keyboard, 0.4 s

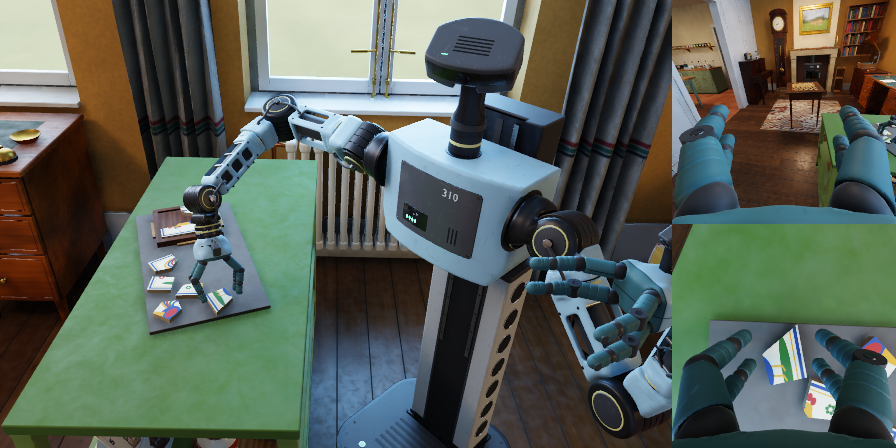R -253 821 975, 17 91 -39, -92 0 -40, 65, tips 19 -41 131, 19 40 131, -19 41 131, -19 -41 131. L 274 403 460, -98 7 -18, -18 7 98, 112, tips 19 66 131, 19 -66 131, -19 -66 131, -19 66 131. Base. Camera 1644, 1 54 84, 100 -2 0

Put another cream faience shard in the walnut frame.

R> a1 f14 s1
